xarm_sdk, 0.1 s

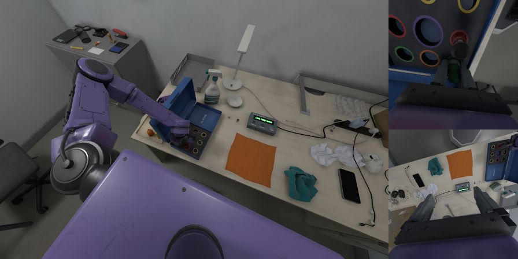R 428 -264 628, 0 0 -100, 0 100 0, 94. L 337 236 46, 1 17 -99, -100 4 0, 29. Base. Head 25 62. Camera 109 27 749, 43 20 -88, 42 -91 0
right.set_servo_cartesian([428.3, -264.2, 628.4, 179.9, 0.0, -180.0])
right.set_gripper_position(850)
left.set_servo_cartesian([336.8, 236.3, 46.0, 180.0, 9.8, -92.2])
left.set_gripper_position(264)
base.move(0.0, 0.0, 0.0)
head.move(24.9, 62.0)

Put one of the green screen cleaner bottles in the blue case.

right.set_servo_cartesian([428.2, -264.1, 628.4, 179.9, 0.0, -180.0])
left.set_servo_cartesian([336.9, 236.3, 46.2, 180.0, 9.8, -92.2])
left.set_gripper_position(354)
